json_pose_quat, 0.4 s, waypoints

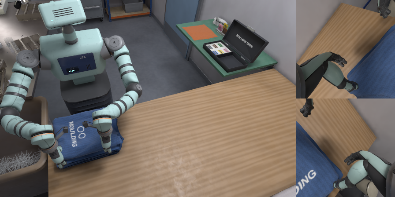R 544 -163 151, -48 -2 -87, 87 4 -48, 61, tips 12 3 104, 17 76 105, 4 76 105. L 543 44 150, -49 3 -87, -87 4 49, 61, tips 13 -2 104, 18 -76 105, 3 -76 105. Base. Camera 1014 66 985, -61 25 -75, 35 94 3
{"right": {"position": [0.544, -0.163, 0.151], "rotation": [0.172, -0.670, -0.699, 0.182], "gripper": 0.061, "thumb": [0.012, 0.003, 0.104], "index": [0.017, 0.076, 0.105], "middle": [0.004, 0.076, 0.105]}, "left": {"position": [0.543, 0.044, 0.150], "rotation": [0.172, 0.670, -0.699, -0.183], "gripper": 0.061, "thumb": [0.013, -0.002, 0.104], "index": [0.018, -0.076, 0.105], "middle": [0.003, -0.076, 0.105]}, "base": [0.000, 0.000, 0.000]}

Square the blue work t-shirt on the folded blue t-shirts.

{"right": {"position": [0.535, -0.154, 0.120], "rotation": [0.250, -0.643, -0.675, 0.263], "index": [0.017, 0.077, 0.105], "middle": [0.004, 0.077, 0.105]}, "left": {"position": [0.542, 0.039, 0.120], "rotation": [0.250, 0.642, -0.675, -0.264], "index": [0.018, -0.075, 0.105]}}
